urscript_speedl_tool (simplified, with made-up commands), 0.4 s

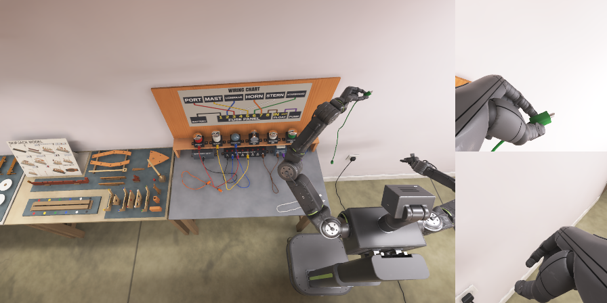R 1053 1441 725, -33 81 48, 91 14 39, 12, tips 13 22 105, 13 57 106, 5 36 62, -9 33 56, -18 33 50. L 505 757 678, 98 17 2, 2 0 -100, 3, tips 13 -29 105, 13 -51 105, 6 -38 52, -9 -37 47, -18 -35 43. Base. Camera 1538, -6 87 50, 100 6 0

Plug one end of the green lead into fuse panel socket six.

right: speedl(in_tool([0.000, 0.000, 0.000, 0.00, 0.00, 0.00]), a=5)
right: rq_move(218)
right: set_thumb([0.000, 0.000, 0.000])
right: set_index([0.000, 0.000, 0.000])
right: set_middle([0.000, 0.000, 0.000])
right: set_ring([0.000, 0.000, 0.000])
right: set_little([0.000, 0.000, 0.000])
left: speedl(in_tool([0.000, 0.000, 0.000, 0.00, 0.00, 0.00]), a=5)
left: rq_move(254)
left: set_thumb([0.000, 0.000, 0.000])
left: set_index([0.000, 0.000, 0.000])
left: set_middle([0.000, 0.000, 0.000])
left: set_ring([0.000, 0.000, 0.000])
left: set_little([0.000, 0.000, 0.000])
set_base([0.000, 0.000, 0.000])
